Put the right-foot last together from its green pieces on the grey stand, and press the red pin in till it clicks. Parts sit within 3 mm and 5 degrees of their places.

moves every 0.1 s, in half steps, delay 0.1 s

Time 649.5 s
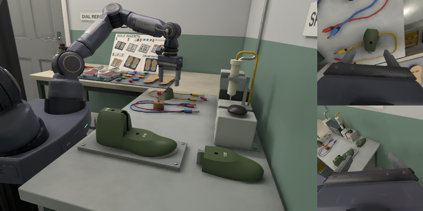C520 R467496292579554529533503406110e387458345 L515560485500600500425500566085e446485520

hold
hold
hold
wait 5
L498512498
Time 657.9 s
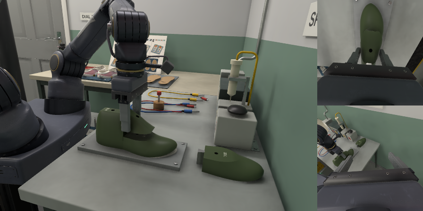C520 R466496291579554529533503406110e387458345 L485560369500600500472500404058e465483443

L498514502
L498508502
L498504502
hold
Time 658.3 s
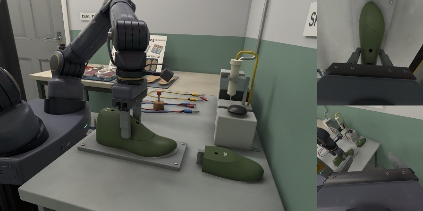C520 R466496291579554529533503406110e387458345 L485563369500600500472500404058e466484443

hold
hold
hold
L498500502500500500517
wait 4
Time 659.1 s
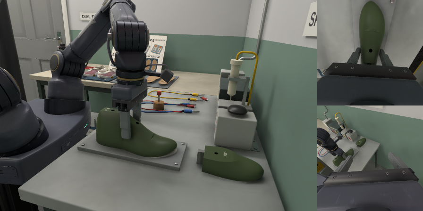C520 R466496291579554529533503406110e387458345 L485563369500600500472500404068e466484442

hold
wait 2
L498490502
L498478502
L498456502
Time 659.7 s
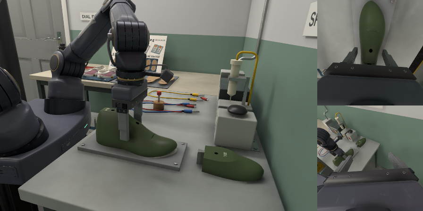C520 R466496291579554529533503406110e387458345 L485562369500600500472500404075e466483443

L500436508502498498500
L504418532506488492500
L512414559509478487500
L517438585513468481500
